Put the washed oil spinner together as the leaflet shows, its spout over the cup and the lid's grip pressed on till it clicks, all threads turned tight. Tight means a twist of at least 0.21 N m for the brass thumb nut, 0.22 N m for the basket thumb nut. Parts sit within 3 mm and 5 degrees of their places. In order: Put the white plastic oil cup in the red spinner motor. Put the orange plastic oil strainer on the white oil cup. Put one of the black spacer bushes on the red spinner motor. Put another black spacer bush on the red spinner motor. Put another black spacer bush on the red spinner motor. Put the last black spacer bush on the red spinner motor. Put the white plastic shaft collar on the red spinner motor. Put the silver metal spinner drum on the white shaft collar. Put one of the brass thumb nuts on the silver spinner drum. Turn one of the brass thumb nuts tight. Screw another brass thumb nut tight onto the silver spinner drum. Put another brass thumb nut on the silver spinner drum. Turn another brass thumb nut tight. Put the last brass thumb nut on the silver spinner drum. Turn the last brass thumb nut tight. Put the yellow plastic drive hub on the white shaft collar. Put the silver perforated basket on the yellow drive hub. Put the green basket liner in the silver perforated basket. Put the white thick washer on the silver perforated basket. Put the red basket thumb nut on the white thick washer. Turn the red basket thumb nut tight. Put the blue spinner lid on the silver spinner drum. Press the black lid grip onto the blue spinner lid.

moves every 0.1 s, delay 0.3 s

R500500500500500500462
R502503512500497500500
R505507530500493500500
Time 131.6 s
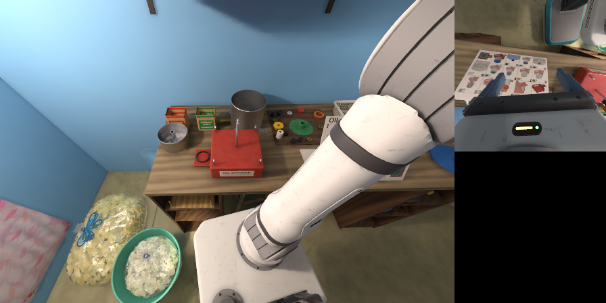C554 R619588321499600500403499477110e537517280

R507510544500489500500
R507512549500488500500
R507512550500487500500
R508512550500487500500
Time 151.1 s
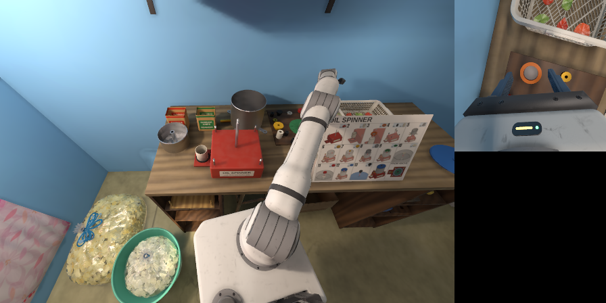C554 R636660444536592514536500407074e569587356

R500511499
hold
hold
hold
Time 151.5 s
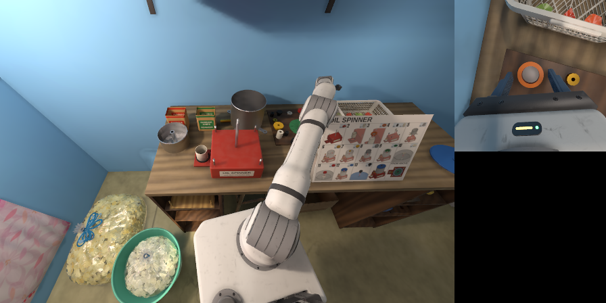C554 R636669444536592514536500407074e570592357

R500500500500500500480
hold
hold
hold
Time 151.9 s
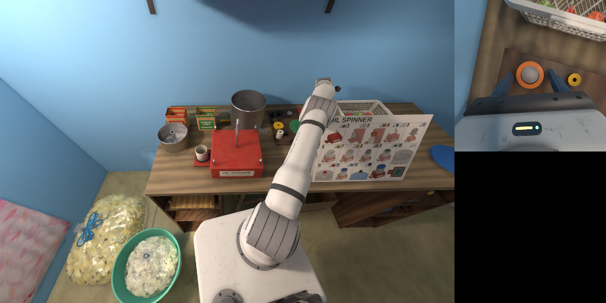C554 R636670443536592514536500407074e570593357

hold
hold
R500497500
R500482500
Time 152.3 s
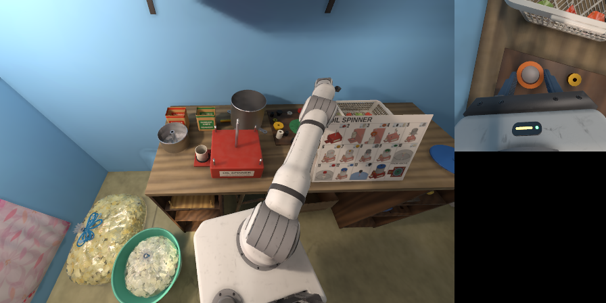C554 R636671443536592514536500407056e570593357

R499466500500501500500
R496453498500502500500
R491449495500503500500
R479453490500503500500
R467462485500503500500
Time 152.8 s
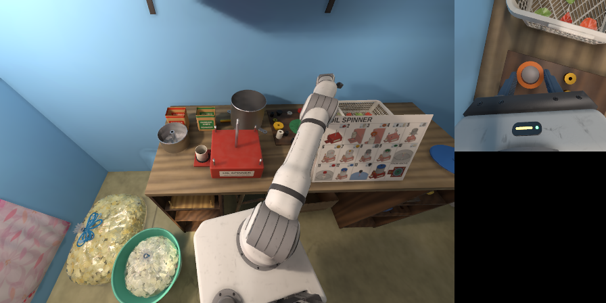C554 R636663443537592514535500406056e569589356

R457475481
R452486478499502500500
R450493477499503500500
R449495477500503500500
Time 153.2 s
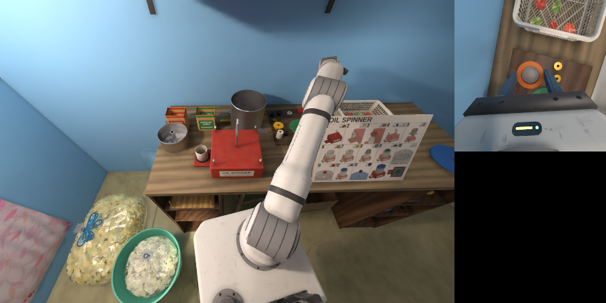C554 R627644440537592512531500405056e563571352

R449495476500503501500
R449495476500503501500
R450495477499503501500
R449496478499503500500
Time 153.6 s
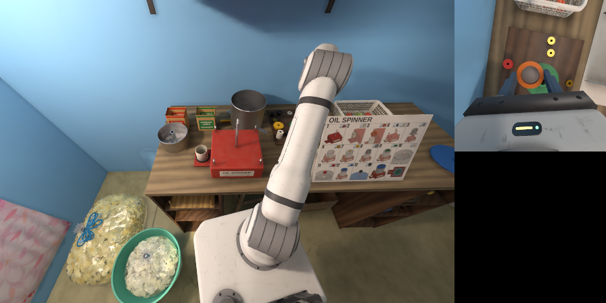C554 R606640430538592511528500404056e551551344

R449496477499503500500
R449495477500503501500
R450495477500503501500
R450495477500503501500
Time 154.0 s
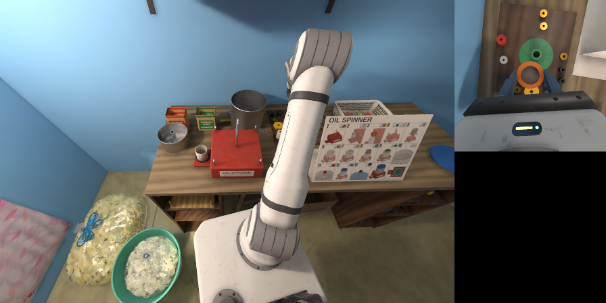C554 R584637421538592509523500403056e539540336

R449495477499503500500
R449495477499503500500
R449496477500503501500
R449496477500503501500
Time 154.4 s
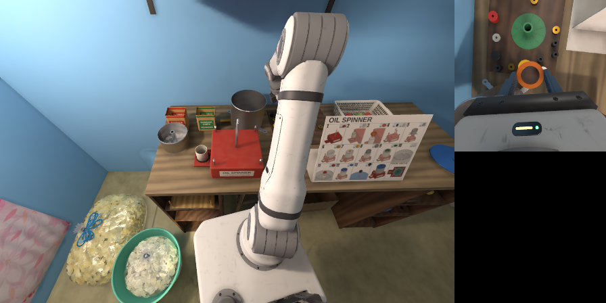C554 R562635411538592508519500402056e529532328

R449495477
R449495478499502501500
R449495477499503501500
R450495477500503501500
